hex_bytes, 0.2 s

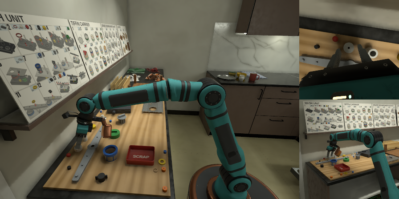R -350 524 609, -33 94 -11, -31 0 95, 52. Camera 579, 1 42 91, 100 -2 0

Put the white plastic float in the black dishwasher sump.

7F880780B800800800877
